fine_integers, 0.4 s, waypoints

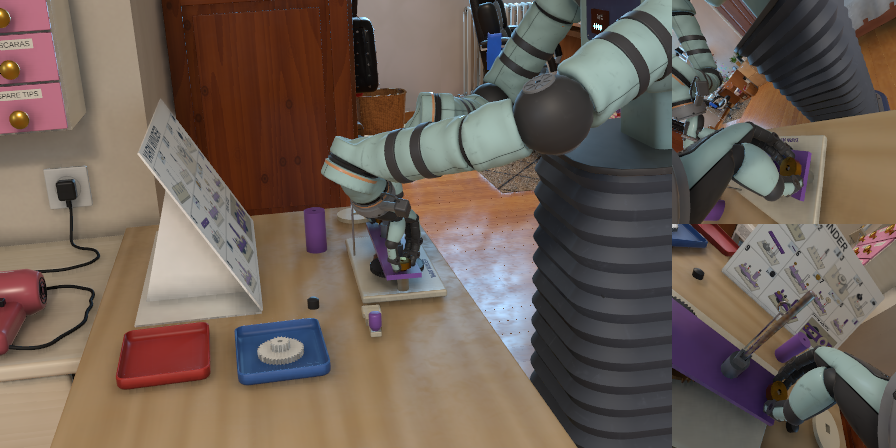R 438 -118 60, 0 0 -100, 98 -21 0, 21, tips 13 21 105, 20 54 105, 6 55 105. L 441 98 60, -1 1 -100, 67 74 0, 19, tips 13 -23 104, 20 -54 105, 5 -55 105. Base. Camera 646 1211 529, -9 -94 -34, -99 11 -6
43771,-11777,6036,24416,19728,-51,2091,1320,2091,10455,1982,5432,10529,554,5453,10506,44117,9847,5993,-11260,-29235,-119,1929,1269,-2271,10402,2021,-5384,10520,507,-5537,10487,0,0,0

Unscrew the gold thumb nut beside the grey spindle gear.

43679,-11816,6063,14054,28154,-134,392,1401,3964,9868,1867,4626,10313,541,4763,10261,44093,9891,5978,1773,-31291,-181,347,1469,-3971,9902,1921,-4484,10219,507,-4737,10187,15,0,-2
